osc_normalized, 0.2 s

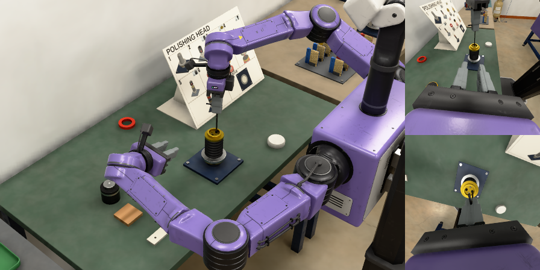R 490 59 220, 0 0 -100, 45 -89 0, 3. L 470 303 229, 11 -92 -38, -99 -6 -16, 25. Base. Camera -301 1155 1215, 47 -61 -63, -79 -62 1

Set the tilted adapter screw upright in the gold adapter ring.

[0.003, 0.004, 0.003, 0.000, 0.000, 0.682, 0.99, 0.000, 0.000, 0.000, 0.000, 0.000, 0.000, 0.46, 0.000, 0.000, 0.000]
